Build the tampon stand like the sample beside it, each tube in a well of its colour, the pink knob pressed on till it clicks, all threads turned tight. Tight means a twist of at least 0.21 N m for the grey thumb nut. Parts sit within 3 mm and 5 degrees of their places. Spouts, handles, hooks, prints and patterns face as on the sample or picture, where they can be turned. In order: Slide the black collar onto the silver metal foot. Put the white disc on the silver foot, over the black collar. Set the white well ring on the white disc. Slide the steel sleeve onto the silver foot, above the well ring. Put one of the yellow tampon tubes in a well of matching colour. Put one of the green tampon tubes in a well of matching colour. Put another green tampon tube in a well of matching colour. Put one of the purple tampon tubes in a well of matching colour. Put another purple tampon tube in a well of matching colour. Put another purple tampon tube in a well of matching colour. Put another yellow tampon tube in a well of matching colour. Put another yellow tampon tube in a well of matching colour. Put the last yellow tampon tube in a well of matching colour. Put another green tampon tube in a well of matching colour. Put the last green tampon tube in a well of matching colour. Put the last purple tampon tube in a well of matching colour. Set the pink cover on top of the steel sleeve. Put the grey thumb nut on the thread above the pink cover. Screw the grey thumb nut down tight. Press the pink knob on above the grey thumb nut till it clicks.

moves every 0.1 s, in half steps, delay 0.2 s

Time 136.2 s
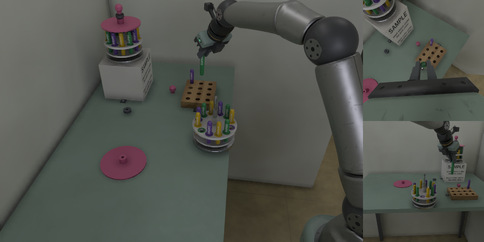C539 R517631505471582550587500550015e573569396

R495474400
R494484398
R493494397
R494514401
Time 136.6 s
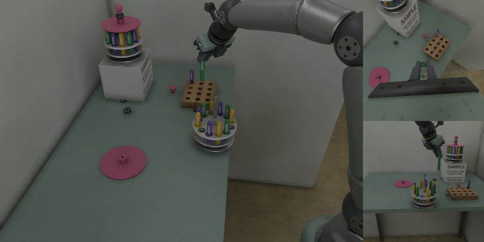C539 R515624483471582550587500550015e580560378

R495538410
R495566428
R495586451
R496590472
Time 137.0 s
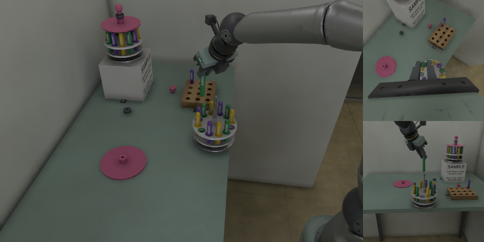C539 R514627461472582550587500550015e588556366

R500582487
R499560496
R499538498
R502520499
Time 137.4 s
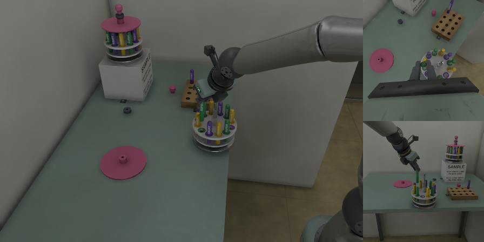C539 R513645454472582550587500550015e586557366

R501510502
hold
R501502502
R500502500
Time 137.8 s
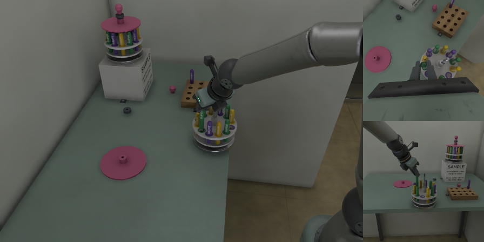C539 R513651454472582550587500550015e584557368

hold
R500500500
hold
hold
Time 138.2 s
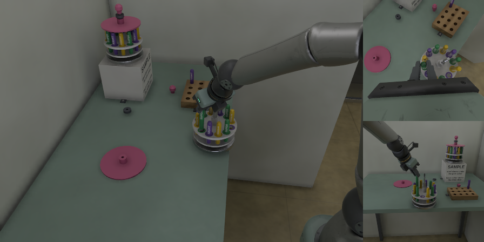C539 R513652454472582550587500550015e584557368

hold
R500504500
R500508497
R500510497
R500514500
R500522500
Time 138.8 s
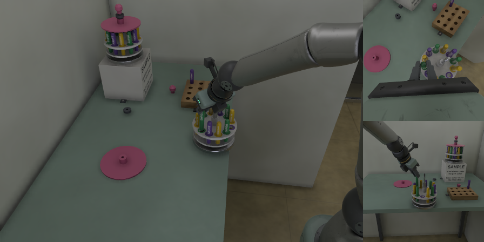C539 R513653453472582550587500550015e583558368

R500526500
R500526500
R500526500
R500524500
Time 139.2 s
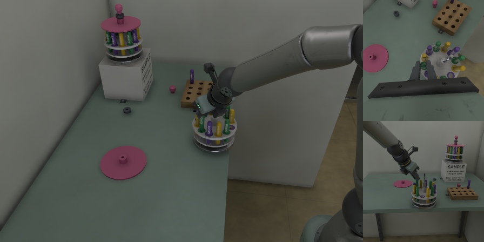C539 R514657454472582550587500550015e581558369

R500518500
R500512500
hold
R500504500
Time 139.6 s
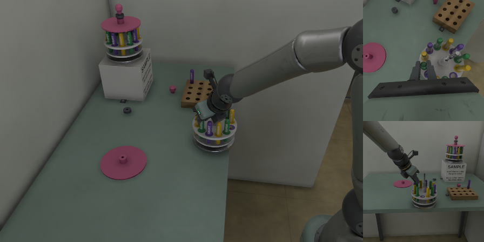C539 R513662454472582550587500550015e578559371

hold
hold
hold
R500500500500500500510
R500500500500500500504
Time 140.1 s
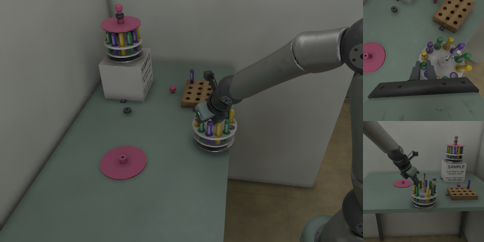C539 R514663454472582550587500550015e578559371

hold
hold
hold
hold
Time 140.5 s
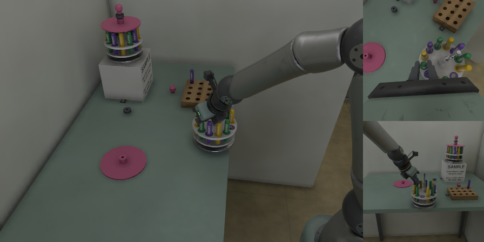C539 R514663454472582550587500550019e578559371

R500482500
R501458502
R500430510501498502500
R497414525503498500509
R498420552503496500500
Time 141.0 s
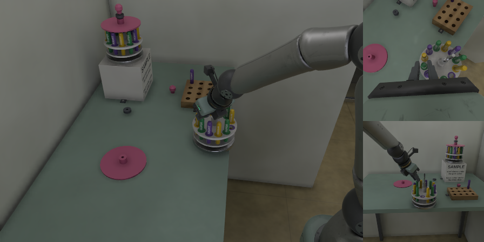C539 R514657454471582550587500550019e580558370

R496438579501496502500
R495460598501496502500
R494476603501496502500
R495490608501496502500
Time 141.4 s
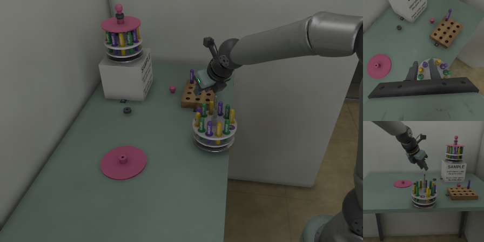C539 R513641467469581550585500552028e583558371

R495498608504496502500e479530577
R495504608504496502500
R497508609
R494514606504496502500
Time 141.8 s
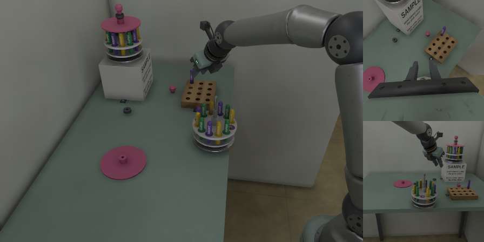C539 R512639491467580550584500555028e577563386

R494516606504496502500
R496518605502496503500
R494524606502496503500
R494532603504496502500
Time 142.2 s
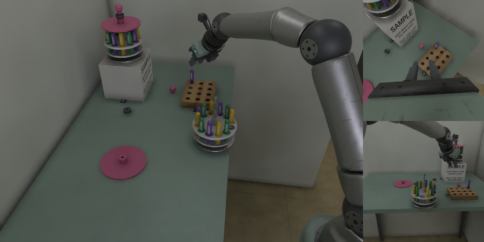C539 R511642515465579550582500557028e573574405

R494540599
R496554589504498502500
R496568576504496502500
R497578551502496503500
